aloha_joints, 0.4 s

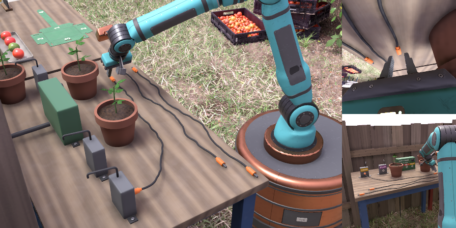R joints 29 15 96 -33 60 82, 687 -468 849, -5 -51 -86, 99 -11 0, 30. Camera 1392 872 1661, -49 -66 -57, -79 61 -2
[0.506, 0.264, 1.681, -0.582, 1.044, 1.435, 0.27]

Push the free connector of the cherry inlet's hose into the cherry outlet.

[0.514, 0.278, 1.677, -0.586, 1.040, 1.449, 0.27]
